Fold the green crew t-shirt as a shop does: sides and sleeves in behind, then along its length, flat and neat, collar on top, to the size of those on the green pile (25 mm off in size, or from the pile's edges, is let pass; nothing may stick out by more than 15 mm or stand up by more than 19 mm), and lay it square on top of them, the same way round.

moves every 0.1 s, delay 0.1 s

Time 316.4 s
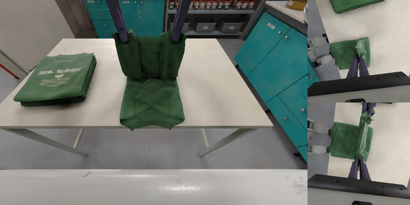C555 R518549353486599499498501600008e570510298 L474550353514599499498502600008e421510299 E500555

hold
hold
hold
hold
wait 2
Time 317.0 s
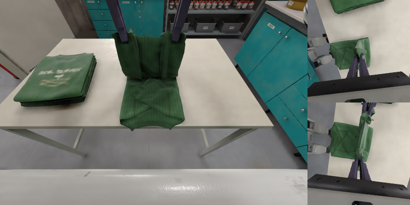C555 R518549353486599499498501600008e570510298 L474549353514599499498501600008e421510299 E500555

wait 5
R500498502502500500500 L500498502502500500500
R500496505504500500500 L500496505504500500500
R500493508505501500500 L500493508505500500500
R500491511505500500500 L499492511505500500500
R500491513506500500500 L499491513506500500500
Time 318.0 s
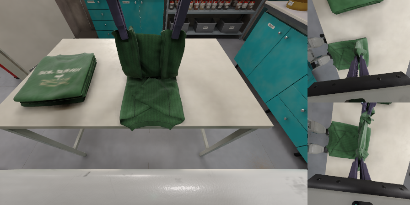C555 R518547356486599505498494600008e570509298 L474547355514599505498495600008e421509298 E500555

R500490514507500500500 L500490514507500500500
R500490514508500500500 L500490515508500500500
R499491515508500500500 L500490515507500500500
R499492515507500500500 L499492515507500500500
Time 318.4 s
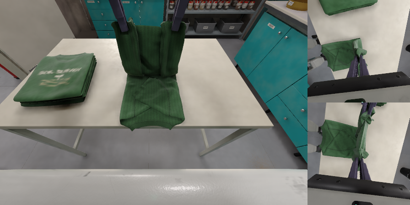C555 R518543362486598516498484599008e570507297 L474543362514598515499485599008e422507298 E500555

R500493514506500500500 L500494515507500500500
R500495514506500500500 L499495515506500500500
R500496514506501500500 L499496514506500500500
R500496515506501500500 L500497515506500500500
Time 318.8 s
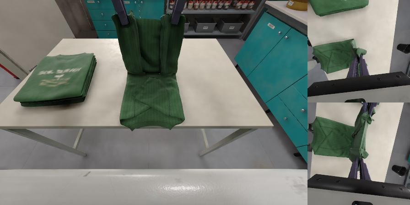C555 R518540368486596523498476597008e569506297 L474541368514596523499477597008e423506298 E500555

R499497515506500500500 L499497516506500500500
R499497514506500500500 L500497515506500500500
R500498513506500500500 L500498514505499500500
R500498512505500500500 L500498512505500500500
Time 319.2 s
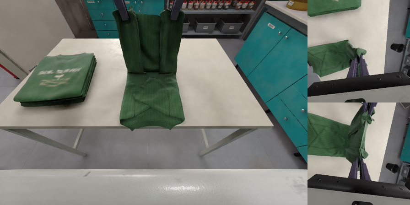C555 R518539374487594532498468595008e568506297 L474539374514594531499469595007e423506298 E500555

R501499510504500500500 L500499509504500500500
R500501506503500500500 L500501506503500500500
R500503503502500500500 L500503503502500500500
R500507502 L500506502502500499500
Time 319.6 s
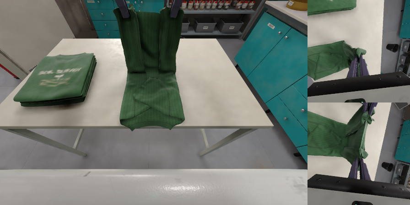C555 R518539379487592538498462592008e568506297 L474539379514592537498463593007e423507298 E500555

R500510501501500500500 L500509501
R500511500 L500511500
R500509498 L501510498
R500508494 L500508495
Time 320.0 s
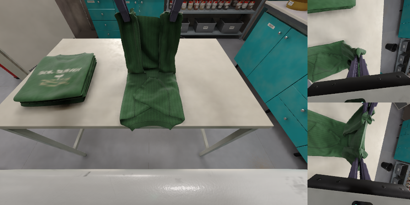C555 R518543379487591539498461592008e571509298 L474543379515591538498462592007e420509298 E500555

R500508490 L499508490
R501508486499500500500 L500508486499500500500
R501508483498500500500 L500508483
R501508481 L501508481498500500500
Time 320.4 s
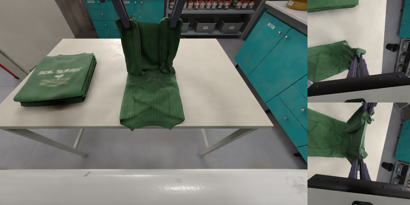C555 R518546375487591538498461592008e575510297 L474547375515591538498462593007e416511298 E500555

R501508481498500500500 L500508481
R501509482 L500509482498500500500
R500510484498500500500 L501510484498500500500
R500510485497500500500 L501510485497500500500
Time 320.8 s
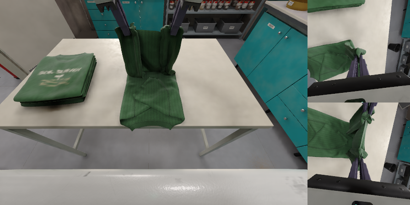C555 R518550367487592536498463593008e582512296 L474550367515592536498464593007e410512296 E500555

R501511485497500500500 L501511485497500500500
R501511485497500500500 L500512485497500500500
R501511484497500500500 L500512485497500500500
R500512484497500500500 L501511485497500500500
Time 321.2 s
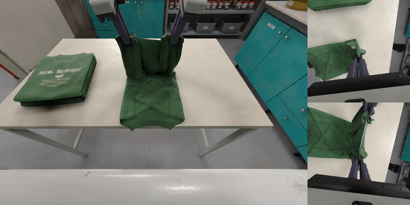C555 R518555359487594532498467594008e586514295 L474556359515594532498468595007e406515295 E500555

R500512485497500500500 L501512485497501501500
R501512485497500500500 L500512485497500501500
R501513485497500500500 L500512485497500500500
R501513485497500500500 L500512485497500500500
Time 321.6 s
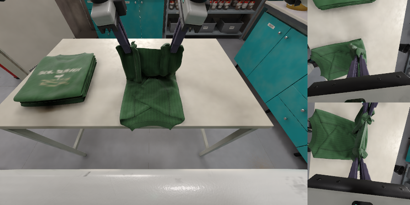C555 R519561352486595528498471596008e590517294 L474561352514595528498472596007e403517294 E500555

R500512485497500500500 L500513485497500500500
R500512485497500500500 L501513485496500500500
R501513485497500500500 L501513486496500500500
R501511487497500500500 L500511488497500500500
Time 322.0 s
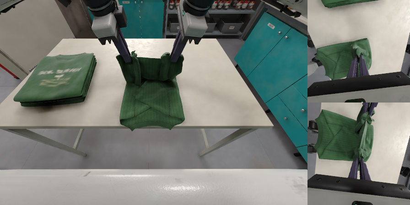C555 R519567345486596525498475597008e592519294 L475567346514596523498477597007e401519294 E500555

R500509489497500500500 L500509489498500500500
R500507491 L500507492498500500500
R501506494498500500500 L500505494
L500503497
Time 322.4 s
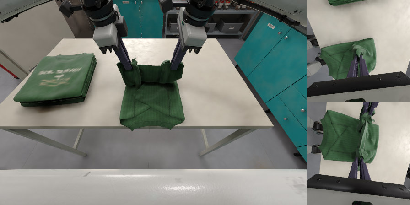C555 R519570341486597521498478598008e594521293 L475571342514597520498480598007e400521293 E500555

hold
hold
hold
hold
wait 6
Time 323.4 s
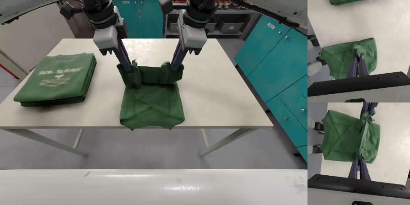C555 R519571341486597520498479598008e594521293 L475571341514597520498480598007e400521293 E500555

R500498501501500499500 L500497501
R499495503 L500494503
R499491506501500500500 L500491506501500500500
R500488508501500500500 L500489508
R500486509502500500500 L500486509502500500500
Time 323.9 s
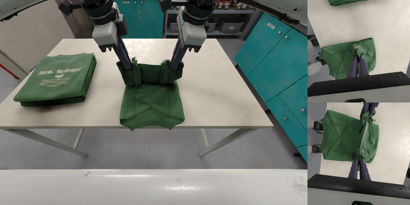C555 R519568343487597522498478597008e592519294 L475568343514597521498479598007e401519294 E500555

R499484510502500500500 L499483510502500500500
R499482512502500500500 L499482510502500500500
R500482512503500500500 L500482511503500500500
R500482511503501500500 L500483512503500500500
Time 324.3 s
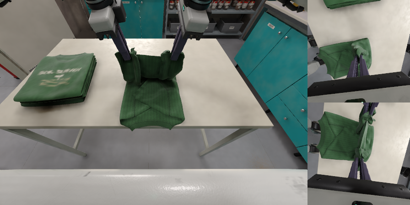C555 R518561347487596525498475597008e590516294 L475561347514596524498476597007e403516294 E500555

R500482511503500500500 L500483511503500500500
R500483512503500500500 L499483511503500500500
R499482512503500500500 L499482512503500500500
R499480512504500500500 L500480511503500500500
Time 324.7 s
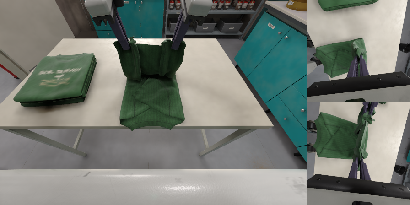C555 R518553352487595529498471596008e587512294 L474553353514595528498472596007e406513294 E500555

R500480511504500500500 L500479511504500500500
R500478510504500500500 L500479511504500500500
R499478510504500500500 L499478511504500500500
R499479511504500500500 L499479511505500500500e505487498
